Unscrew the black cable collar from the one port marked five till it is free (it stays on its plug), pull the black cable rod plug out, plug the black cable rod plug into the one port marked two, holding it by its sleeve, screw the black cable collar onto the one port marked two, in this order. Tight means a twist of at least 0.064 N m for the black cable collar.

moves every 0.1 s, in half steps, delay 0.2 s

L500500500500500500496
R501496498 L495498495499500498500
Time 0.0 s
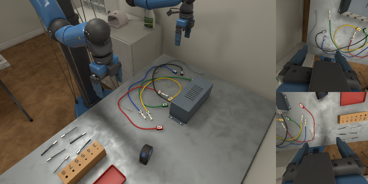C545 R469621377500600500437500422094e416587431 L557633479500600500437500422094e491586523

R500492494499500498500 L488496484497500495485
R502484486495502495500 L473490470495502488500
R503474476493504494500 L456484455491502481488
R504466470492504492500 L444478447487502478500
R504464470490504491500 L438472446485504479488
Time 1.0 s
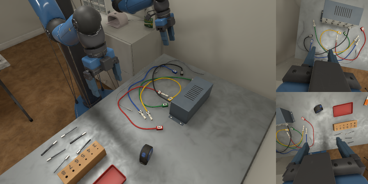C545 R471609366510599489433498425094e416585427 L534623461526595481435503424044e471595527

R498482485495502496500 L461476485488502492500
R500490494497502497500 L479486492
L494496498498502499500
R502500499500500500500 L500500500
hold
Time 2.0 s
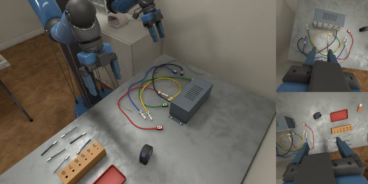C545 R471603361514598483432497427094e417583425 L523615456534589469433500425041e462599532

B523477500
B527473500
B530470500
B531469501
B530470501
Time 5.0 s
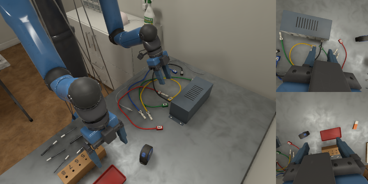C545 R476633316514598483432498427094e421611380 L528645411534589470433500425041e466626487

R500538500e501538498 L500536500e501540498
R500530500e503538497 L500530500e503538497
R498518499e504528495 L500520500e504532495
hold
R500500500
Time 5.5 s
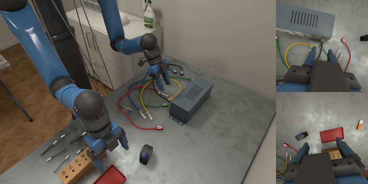C545 R476643316514598483432498427094e422622380 L528655411534589470433500425041e466637487

hold
hold
hold
L497506495506500493500
L495512488516500488497
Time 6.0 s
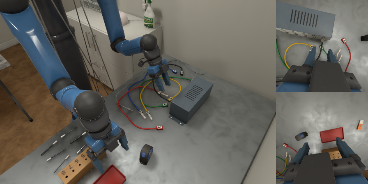C545 R476643316514598483432498427094e422623379 L528655411534589470433500425041e467639487

L496522478527500476500
L497534474536500466500
L499540475542500462500
L504540478544500460500
L510540486546500461500
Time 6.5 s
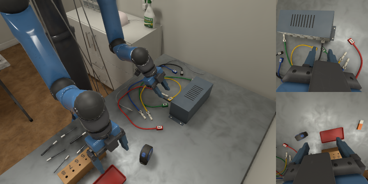C545 R476643316514598483432498427094e422623379 L527662406552585491437531429041e465637482

L516536494544500460500
L521532500544500460495
L524528504544500462493
L524522504538500467500
L523516508533500472500
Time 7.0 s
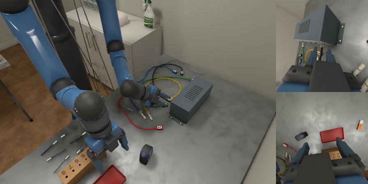C545 R476643316514598483432498427094e422623379 L531672403580555522459578453031e464633468

L518508509527500476500
L515504506519500483500
L509502505513500489500
L505502504508500492500
hold
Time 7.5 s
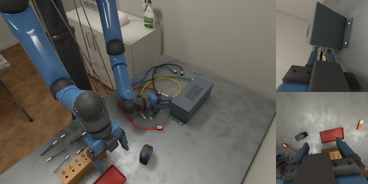C545 R476643316514598483432498427094e422623379 L537675405590528534480595477031e466626456

hold
hold
L499500502500500500482
hold
hold
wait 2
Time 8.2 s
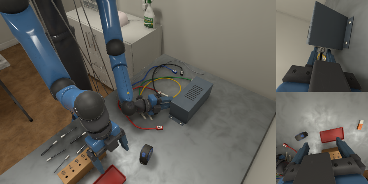C545 R476643316514598483432498427094e422623379 L537675405591524534482596479031e467625454

hold
L500502500
hold
L500502500496500505494
L500504500488500513500
L500506500475500524500
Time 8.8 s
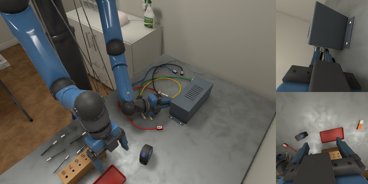C545 R476643316514598483432498427094e422623379 L537675405591524534482596479017e467625454

L500508500461500535500
L498508499451500542500
L497508497444500547500
L497508497441500550500
L497508497440500552500
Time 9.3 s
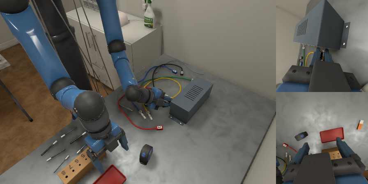C545 R476643316514598483432498427094e422623379 L537676405578560520456574450017e466632467

L495506496441500550500
L495506495442500551500
L495504495442500552500
R500500500 L495502495442500552500
L493502494442498552500
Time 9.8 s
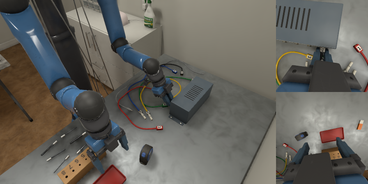C545 R476643316514598483432498427094e422623379 L536677403538589475433508426017e468637482

L493500494442498552500
L493498496442500552500
L493498496444500553500
L495496496444498551500
L495496496447498550500
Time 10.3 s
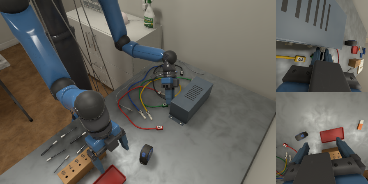C545 R476643316514598483432498427094e422623380 L534676402496568427448436443017e471638491

L497494497452500545500
L498496499466500532500
L498496499483500518510
L500498500493500509509
hold
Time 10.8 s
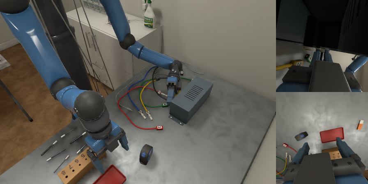C545 R476643316514598483432498427094e422623379 L534675401477526406479405478017e479637492

hold
hold
hold
hold
hold
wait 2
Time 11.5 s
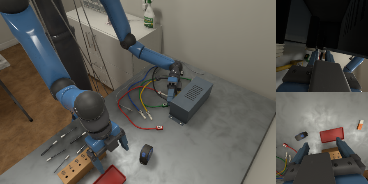C545 R476643316514598483432498427094e422623379 L534675401477524406482404480026e480636491

L498500499
hold
L498500499
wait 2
L500500500511500491500
L500502500525500478500
L500504500544500460500
L501506502561500446500
L503506505566500441500
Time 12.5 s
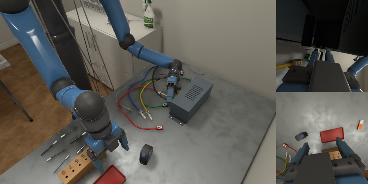C545 R476643316514598483432498427094e422623380 L534676401479535409474408471026e477637492

L505506505566500441500
L507504506568500440500
L509504507568500440500
L509502507568500440500
L508500508569500438500
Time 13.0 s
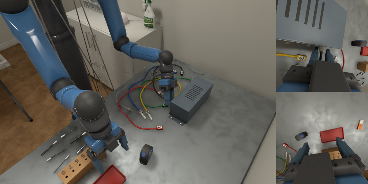C545 R476643316514598483432498427094e422623380 L534677402513584447437466430026e470638489

L506498508571500437500
L506498508576498436500
L506496508576498436500
L505494505565500443500
L503494505557500451500
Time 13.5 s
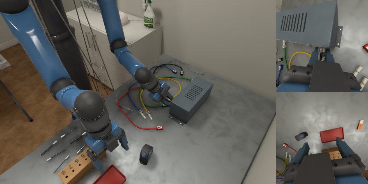C545 R476643316514598483432498427094e422623380 L536677404565576504443552436026e467635475

L501494504549500458500
L499494502538500467500
L500496500525500478488
hold
L499500502502500499500
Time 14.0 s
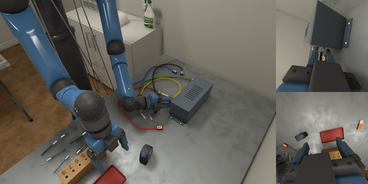C545 R476643316514598483432498427094e422623380 L537675405590530533478594475026e466627457

hold
hold
hold
L500500500497500503500
L500502500489500509500
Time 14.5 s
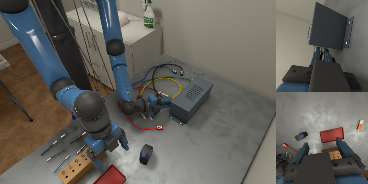C545 R476643316514598483432498427094e422623380 L537675405591524534482596480017e466625455

L500504500478500521500
L500506500462500533500
L498508499451500542500
L498508499445500547500
L497508497442500551500
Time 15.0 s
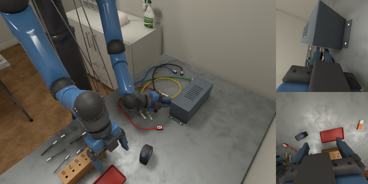C545 R476643316514598483432498427094e422623380 L537675405585544528467587463017e466630463

L497508497442500551500
L495506496442498551500
L495506496442498552500
L495504495442498552500
L493504494442498551500
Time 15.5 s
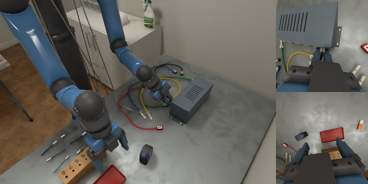C545 R476643316514598483432498427094e422623380 L536677404552585490436531430017e468637479

L493502494442498551500
L493500494442500552500
L493500494444500553500
L493498494444498553500
L493496494444498553500
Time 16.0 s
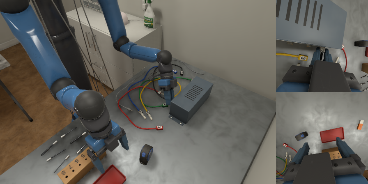C545 R476643317514598483432498427094e422623380 L535677402509580441439457433017e470639490

L493496494444500551500
L495494495450500544500
L497494497466500532500
L499496498480500519510
L499498498491500510509
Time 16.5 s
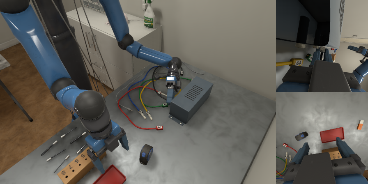C545 R476643316514598483432497427094e422623380 L534675402480535408473408471017e477637492

L499498498
L499498498500500500500
hold
hold
hold
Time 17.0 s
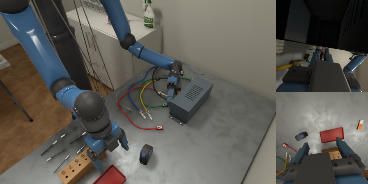C545 R476643316514598483432498427094e422623379 L534675401477524406481404480026e479637492

hold
hold
L500502500511500491500
L500504500527500478500
L498506501544500462500
L499508504560500448500
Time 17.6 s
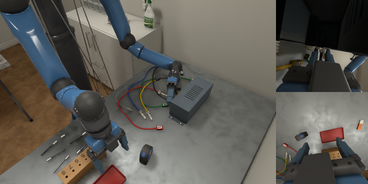C545 R476643316514598483432498427094e422623380 L534675401478528407479405477026e478637492

L503506503566500441500
L507504506568500440500
L507504506568500442500
L509504507568500442500
L508502508568500440500
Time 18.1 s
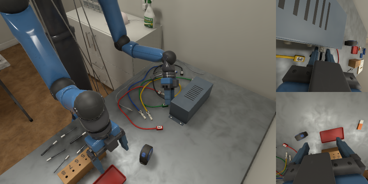C545 R476643316514598483432498427094e422623380 L534677402504577437442450436026e471639491

L506500508571500439500
L506500508571498437500
L506498508574498435500
L506496508576500436500
L505494505568500442500
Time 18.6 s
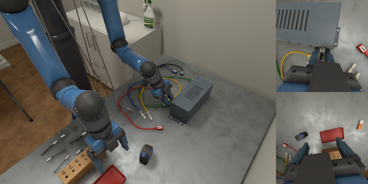C545 R476643316514598483432498427094e422623380 L536677404555583493438534430026e467636479

L501494504557500451500
L501494504549500459500
L501496502538500467500
L500496500525500478488
L500498500511500491500
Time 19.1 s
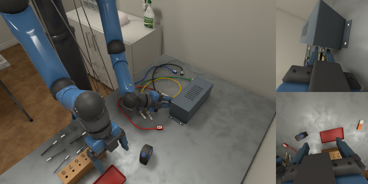C545 R476643316514598483432498427094e422623380 L537675405588537530472591469026e466629461

hold
hold
hold
hold
L499502502497500503500
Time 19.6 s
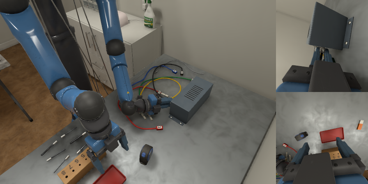C545 R476643316514598483432498427094e422623380 L537675405591524534482596479017e466625455

L499502502489500509496
L499504502478500519500
L499506502464500532500
L498508499453500541500
L498508499447500548500
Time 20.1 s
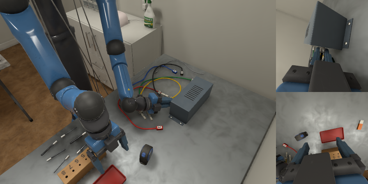C545 R476643316514598483432498427094e422623380 L537675405589534531475592471017e466628459

L496508499444500551500
L496508499442498551500
L495506496442498551500
L495506496442498552500
L495506496442498552500
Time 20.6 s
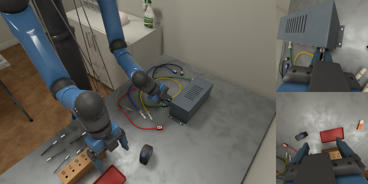C545 R476643316514598483432498427094e422623380 L536676404562579501441547434017e467636476

L493504496442498552500
L493502494442498552500
L493502494442500552500
L493500494442500551500
L493498494444498553500
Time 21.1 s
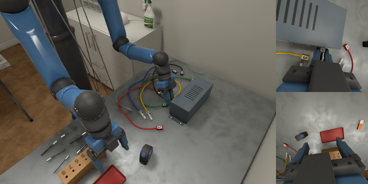C545 R476643316514598483432498427094e422623380 L535677403517586451436473429017e470638488

L493498494444498553500
L493496494446500552500
L495496496452500547500
L497496497464500534500
L499496498478500521510
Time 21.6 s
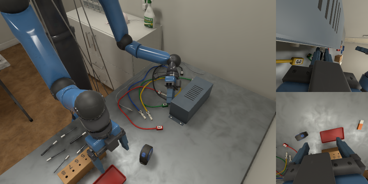C545 R476643316514598483432497427094e422623380 L534676402483546413465414462017e475638492

L499498498491500510509
hold
hold
hold
hold
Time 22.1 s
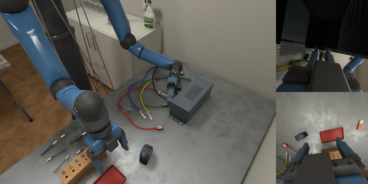C545 R476643316514598483432498427094e422623379 L534675401476524406482404480026e480636491

hold
L500500500501500498500
L498502499511500491500
L498504501524500480500
L499504502544500462500
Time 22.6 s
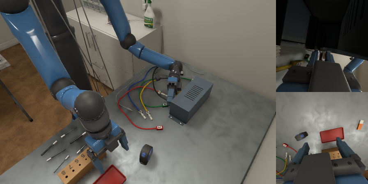C545 R476643316514598483432498427094e422623380 L534675401477526406480405478026e480637491

L501506502560500448500
L503506503566500441500
L505506505566500440500
L507504506566500440500
L508504508568500440500
